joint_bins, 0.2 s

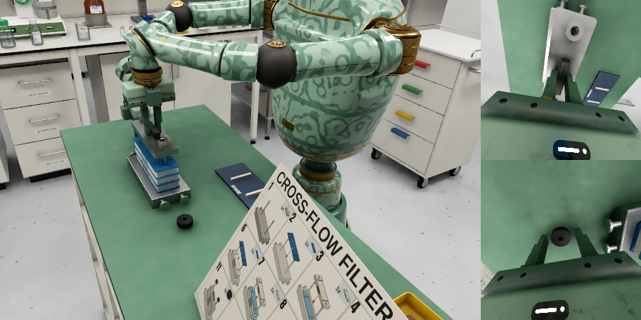R joints 94 30 -111 75 -108 81 -158, 548 -203 22, -1 1 -100, 0 100 1, 53. L joints 94 0 -84 51 123 -115 -1, 571 7 156, 0 1 -100, -100 1 0, 16. Torso joints 373. Base. Camera 818 851 591, -44 -74 -52, -87 49 3

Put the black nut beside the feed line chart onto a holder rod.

126 127 128 127 128 127 128 122 126 128 128 129 126 130 127 0 128 128 128 128
